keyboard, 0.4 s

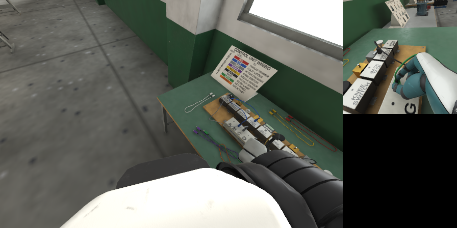R 599 688 150, 63 71 32, 51 -7 -85, 1, tips 17 33 124, 17 56 126, 6 44 69, -10 41 62, -21 40 55. Base. Head -12 57. Camera 783, 0 84 54, 100 0 0

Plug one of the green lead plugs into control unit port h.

> d1 f5 x1 thumb 1 4 -1 index 1 -3 -1 middle 0 0 -1 ring 0 0 -1
